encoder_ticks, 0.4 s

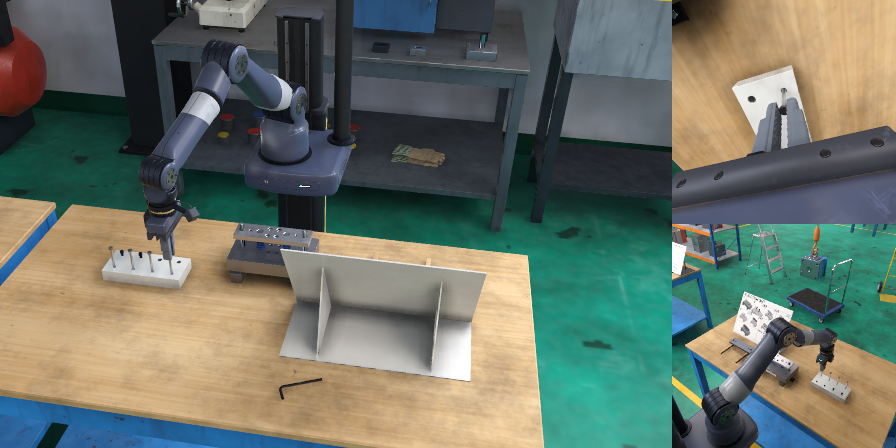R joints 15 57 56 0 67 -106, 630 -149 916, 0 0 -100, 100 2 0, 10. Torso joints 523. Base. Camera 1956 489 1969, -82 -14 -56, -18 98 2
2215,2702,2681,2047,2809,845,10,523,0,0,2048

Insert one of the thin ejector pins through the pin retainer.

2215,2673,2666,2047,2853,844,0,523,0,0,2048
